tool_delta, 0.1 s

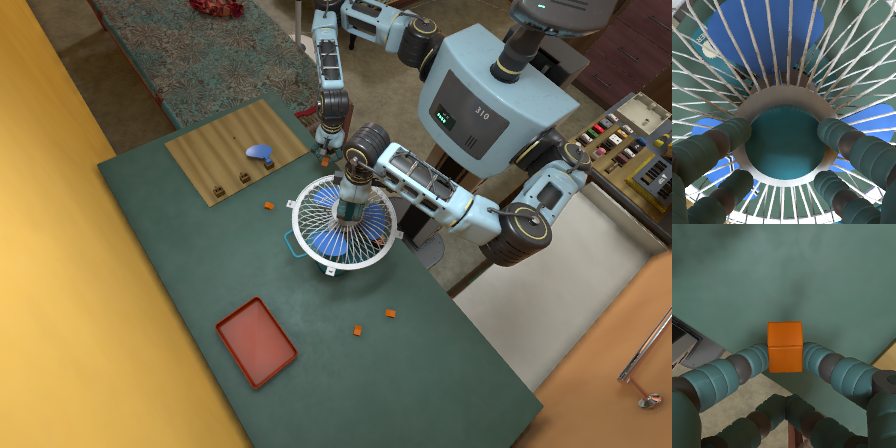R 69 850 656, 1 100 1, -97 1 25, 12, tips 18 -13 130, 19 15 130, -19 5 130, -19 -4 130. L 110 687 385, 0 100 0, -15 0 -99, 38, tips 19 27 131, 19 -27 131, -19 -28 131, -19 27 131. Base. Camera 971, 10 89 43, 99 -11 0

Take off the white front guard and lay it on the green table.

R494507561499501500488t500529482i500456466m500461464r500540463 L500500510500500500499t500500500i500501500m500500500r500500500 B500500500
